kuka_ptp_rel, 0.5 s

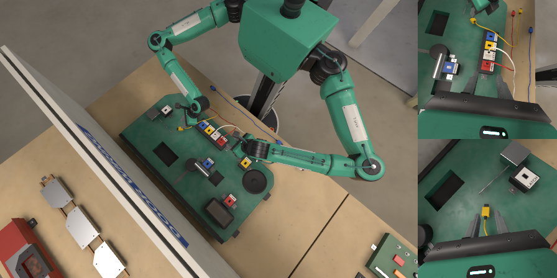R joints 71 30 -96 109 -139 95 120, 570 -134 115, 42 -29 -86, -60 -80 -2, 34. L joints 76 59 -88 119 99 -54 -36, 487 153 211, 0 -58 -81, -100 -2 2, 42. Torso joints 719. Base. Camera 788 293 1145, -23 -24 -94, -71 71 0

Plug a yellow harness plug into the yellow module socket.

R: PTP_REL {A1 -3.26, A2 -1.40, A3 3.53, A4 -8.31, A5 5.09, A6 -2.42, A7 2.08}
L: PTP_REL {A1 0.02, A2 0.02, A3 0.00, A4 0.06, A5 -0.03, A6 0.00, A7 0.05}
